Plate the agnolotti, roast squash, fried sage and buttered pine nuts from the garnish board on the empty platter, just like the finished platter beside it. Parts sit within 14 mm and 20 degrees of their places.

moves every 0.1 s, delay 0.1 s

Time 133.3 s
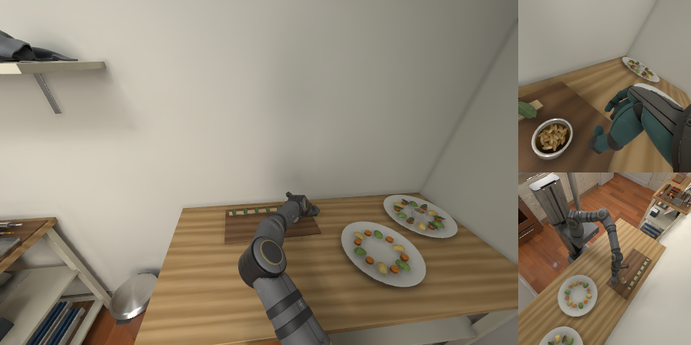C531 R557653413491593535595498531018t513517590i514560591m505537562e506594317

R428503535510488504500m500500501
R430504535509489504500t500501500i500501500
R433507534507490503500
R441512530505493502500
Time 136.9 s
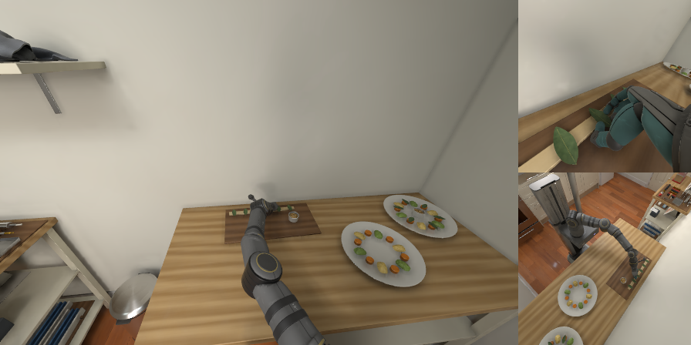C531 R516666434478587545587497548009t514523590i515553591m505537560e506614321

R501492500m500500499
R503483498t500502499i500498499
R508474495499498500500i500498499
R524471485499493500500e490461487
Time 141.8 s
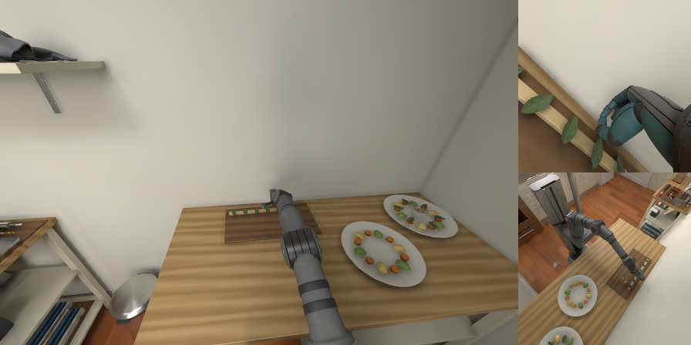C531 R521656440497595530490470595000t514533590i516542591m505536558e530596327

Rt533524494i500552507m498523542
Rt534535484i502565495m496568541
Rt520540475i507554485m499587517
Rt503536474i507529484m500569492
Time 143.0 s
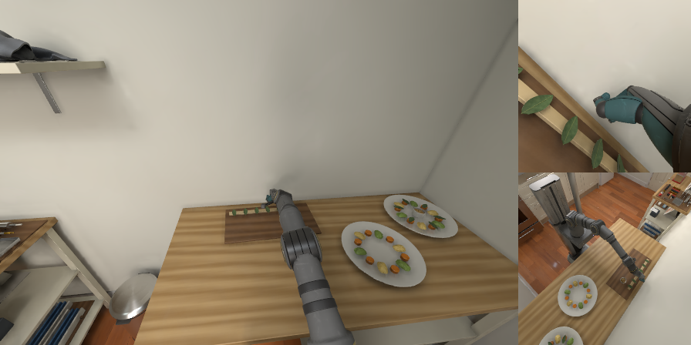C531 R521656440497595530490470595000t531553573i514548607m505540575e530596327

Rt492491497i500496499m500498494
Rt496497499m500499495
R501504500t499499499i500501500
R501511499t499499499i500499500
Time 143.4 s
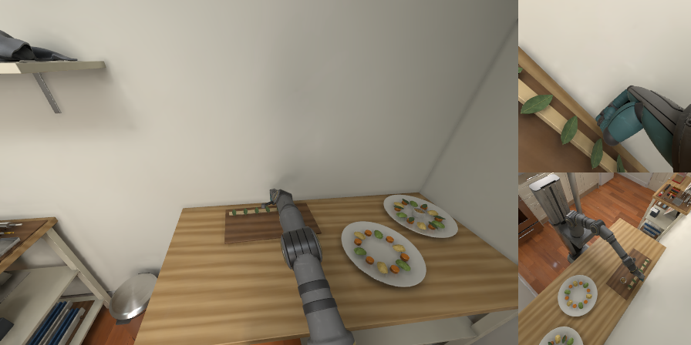C531 R521656440497595530490470595000t519538569i514542605m505537564e530596327

R501517499t499499499
R500519499t499499499
R501517498
R501513498
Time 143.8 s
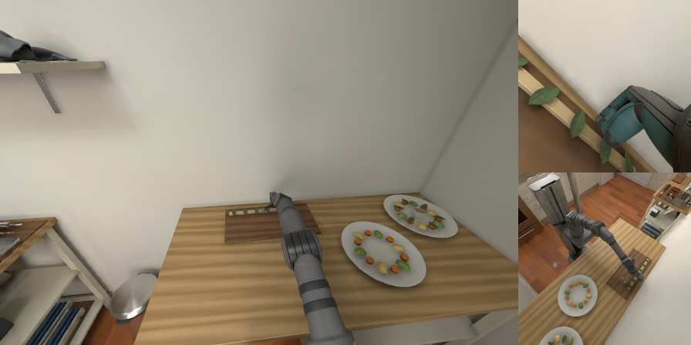C531 R521661440497595530490470595000t518537568i514541605m505536563e530598328

R501507497
R501504495
R501501494
R501500494
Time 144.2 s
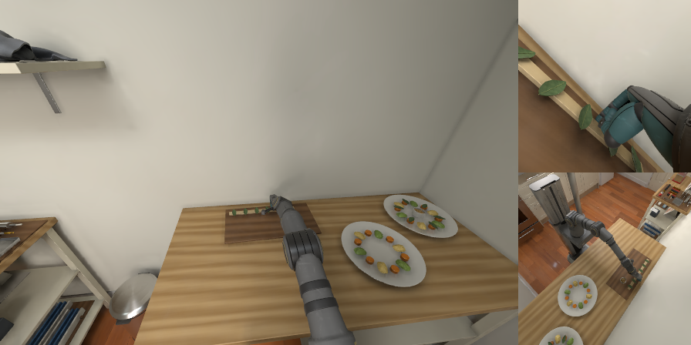C531 R521664439497595530490470595000t518537568i514541605m505536563e531598328

R501499494
R501499494i500498499
R500500494
Ri500497499
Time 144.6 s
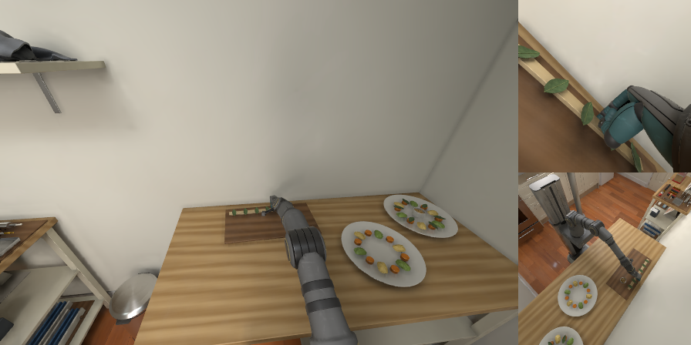C531 R521664437497595530490470595000t518537568i514545606m505536563e532596327

hold
R500499499i501495499
hold
hold
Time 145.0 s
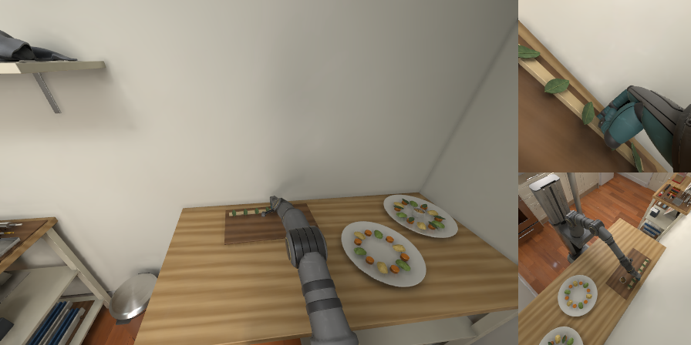C531 R521664437497595530490470595000t518537568i514544606m505536563e533595327

Ri501493498
hold
Ri501494498
Ri501494498
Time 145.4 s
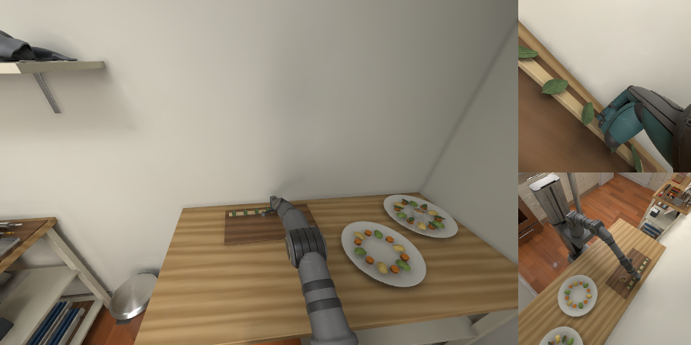C531 R521664437497595530490470595000t518537568i514541605m505536563e533595327

hold
hold
hold
Ri500497499
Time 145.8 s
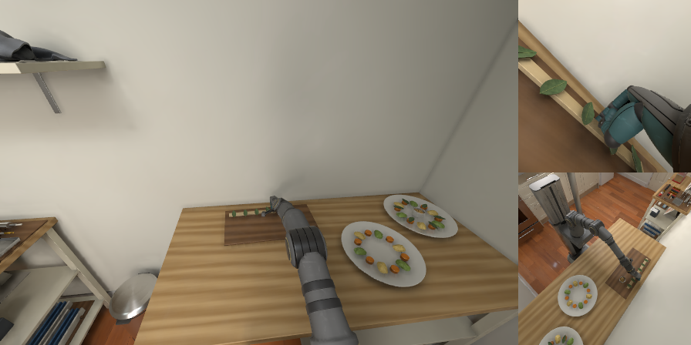C531 R521664437497595530490470595000t518537568i515538604m505536563e533595327

hold
hold
R501499499i500498499
R502499495
R503499490
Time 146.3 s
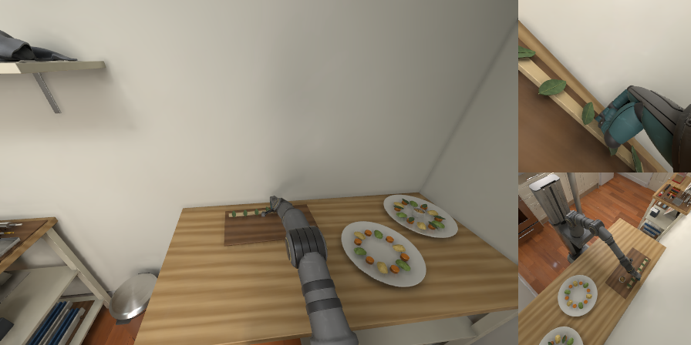C531 R521664436497595530490470595000t518537568i515538604m505536563e533594327

R504500481i500499500
R504500474i500498499
R503500468i500499500
R503499464i500498499
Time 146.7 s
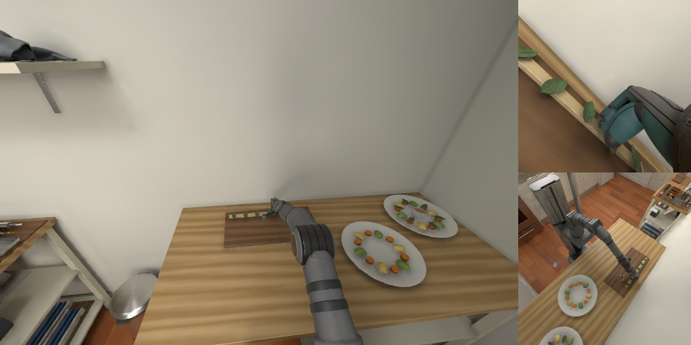C531 R522664432497595530490470595000t518537568i514540605m505536563e537589325

R503499462
R503499461e524476484
R503499461i500498499e523478484
R504499462e520480483
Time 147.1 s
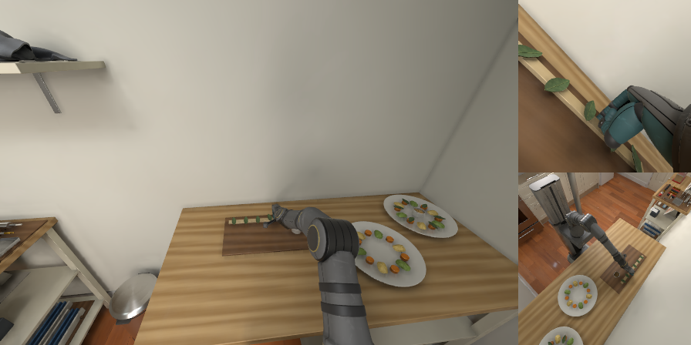C531 R523664420497595530490470595000t518537568i514542605m505536563e545580320

R504499463i500498500e516482484
R504499466i500496499e513484485
R503499470i501494498e510486487
R502499476i501494498e507489489
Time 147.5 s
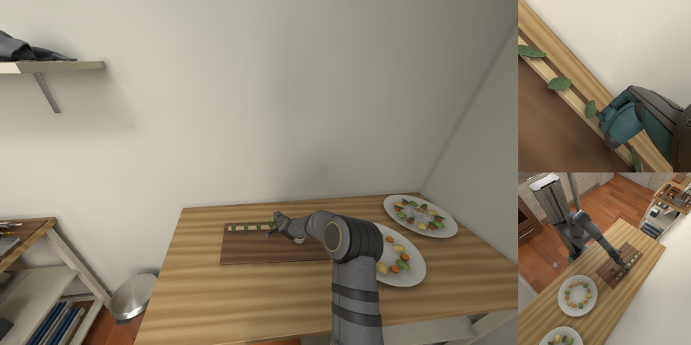C531 R524664407497595530490470595000t518537568i514545606m505536563e551574315

R502500482i501493498e505492492
R502499488i501493497e503495494
R501497494i501492497e501496496
R500494498e499496496
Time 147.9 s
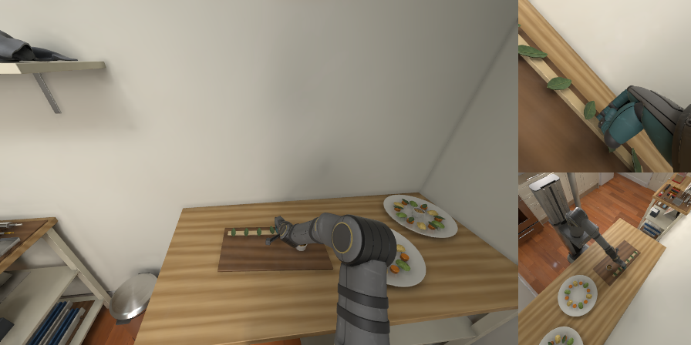C531 R525664401497595530490470595000t518537568i514542605m505536563e553571312

R500487500
R500481501
R501477501i500499500
R501477501i499503501
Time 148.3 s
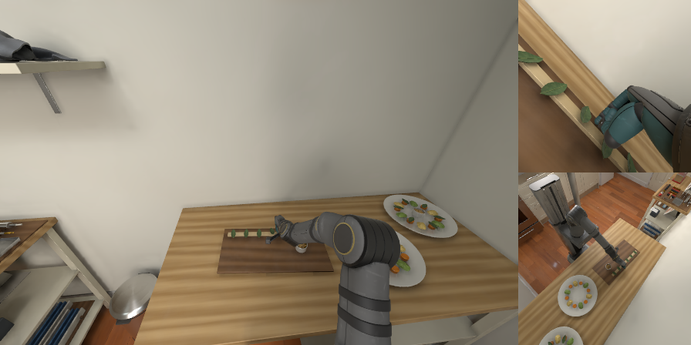C531 R525661400497595530490470595000t518537568i515535603m505536563e552568310

R500482500
R500487500
Ri499504501
Ri499503501
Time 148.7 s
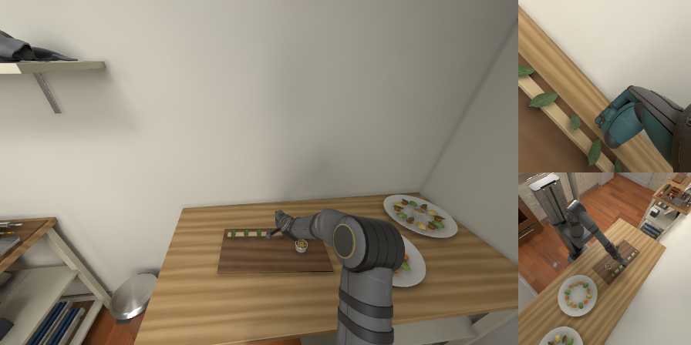C531 R525654400497595530490470595000t518536568i515537603m505536563e550565307

hold
Ri500501501
hold
Ri500502501
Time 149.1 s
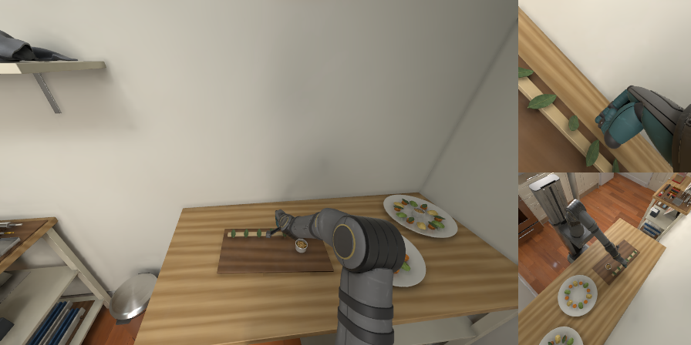C531 R525654400497595530490470595000t518537568i515539604m505536563e550564306

R501497500
R500491500
R500489500
hold
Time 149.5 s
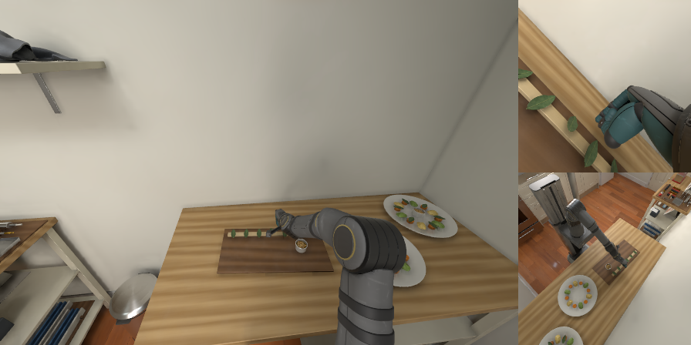C531 R525652400497595530490470595000t518537568i515540605m505536563e550564306

hold
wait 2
Rt500501502i499503501
Rt499499515i498515503
Rt497484532i497530503
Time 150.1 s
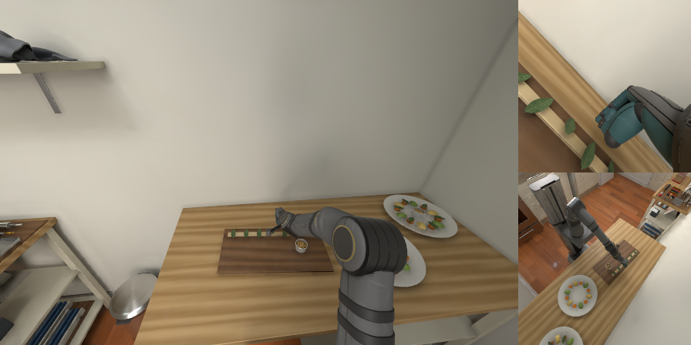C531 R525651400497595530490470595000t518537569i514541605m505536563e549563305

Rt496464534i499538500
Rt496455522i500536497
Rt498465507i501523497
Rt499483499
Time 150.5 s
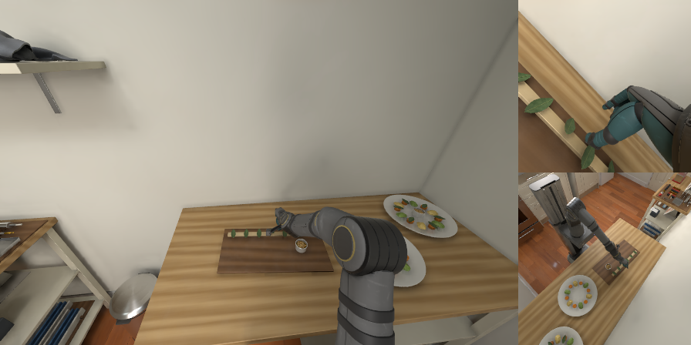C531 R525651400497595530490470595043t513501605i513578607m505536563e549563305

Rt500493498i500508497
hold
hold
Ri500502500
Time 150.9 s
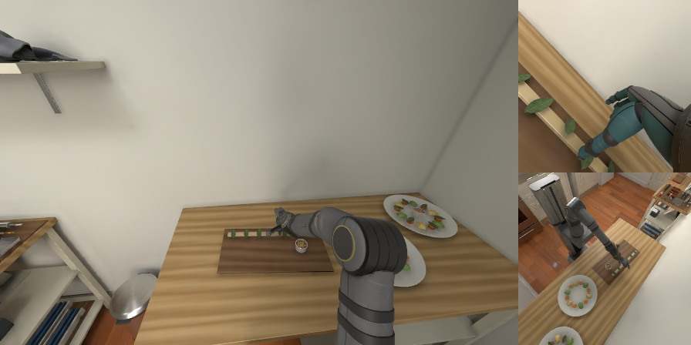C531 R525651400497595530490470595059t513490603i513588604m505536563e549563305

hold
hold
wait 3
R499503500498507499500t500509500i500495501
R498505500497514499500t500513496i500490499
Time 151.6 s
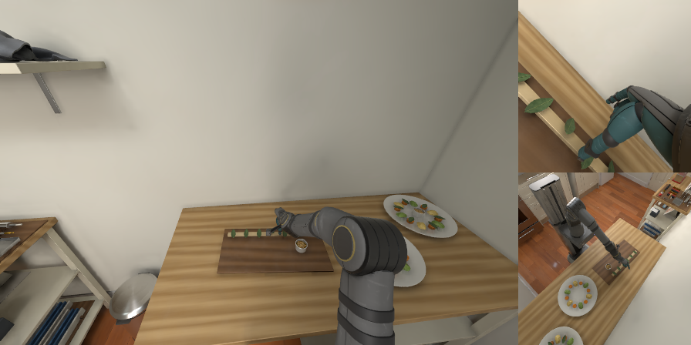C531 R525651400497595530490470595061t513490603i513589604m505536563e549563305

R496505500496523498500t500516490i500485492e454499500
R496503501496529498500t500513488i500486487e458503502
R496503500494534497500t500511490i500489488e469509507
R496506500492540498500t500511495i500490494e478516515
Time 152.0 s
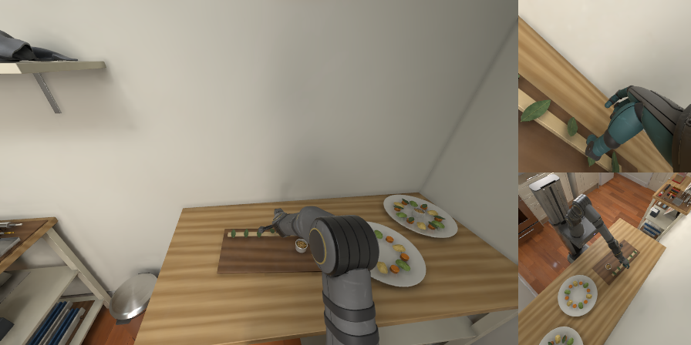C531 R524652400504596526510474596035t513507596i513573598m505536563e537563305

R496508498490544499500t500504499i499501500
R495509497489547501500t500502499i500497499m500500498
R495509497489547502500t501502499i501496499m500501500
R496509498489548503500i500498499
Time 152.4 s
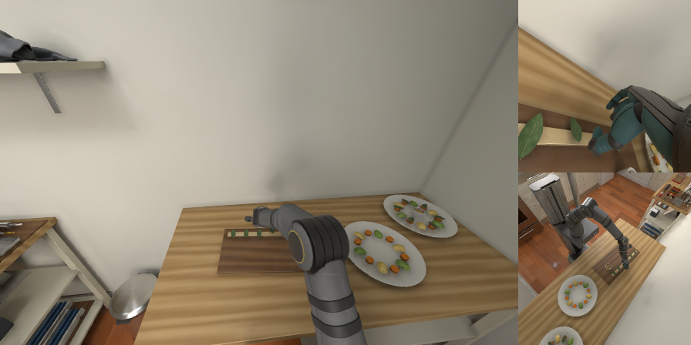C531 R523654400515598512554481582025t513514591i513567592m505536562e530569311

R496509498490546504500t500503500i500496500m500500501
R497508499491545505500t500502500i500497500
R497507498493539505500t499498500i500499500
R498507498495530504500t500499500i500498500m500500498
